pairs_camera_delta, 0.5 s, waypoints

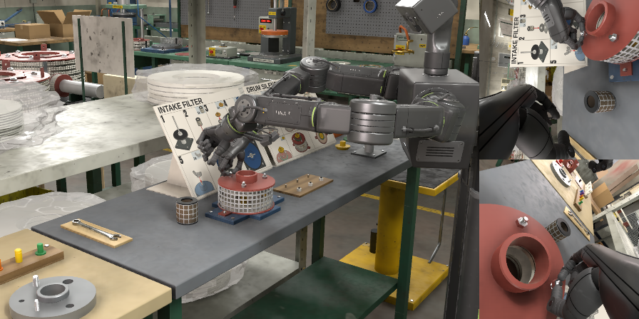R -27 45 1734, -10 90 42, -78 19 -60, 2, tips 14 30 89, 15 51 91, 5 36 56, -8 34 50, -18 33 46. L -85 9 1514, -55 83 5, 32 27 -91, 11, tips 15 -23 90, 15 -56 92, 6 -37 62, -8 -34 56, -18 -33 50. Base. Camera 614, 1 -96 -28

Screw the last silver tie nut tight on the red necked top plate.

R: position x=-2 y=+1 z=-2 rotation rx=-0.4 ry=-17.6 rz=-4.1 grip=+4 thumb thumb_x=+0 thumb_y=-2 thumb_z=+0 index index_x=+0 index_y=+3 index_z=+0 middle middle_x=+0 middle_y=+0 middle_z=+1 ring ring_x=+0 ring_y=+0 ring_z=+1 little little_x=+0 little_y=+0 little_z=+1 | L: position x=+0 y=+1 z=-1 grip=+1 thumb thumb_x=-1 thumb_y=+0 thumb_z=+0 index index_x=-1 index_y=-1 index_z=+0 middle middle_x=+0 middle_y=+0 middle_z=+0 ring ring_x=+0 ring_y=+0 ring_z=-1 little little_x=+0 little_y=+0 little_z=+0 | base forward=+0 left=+0 turn_left=+0.0
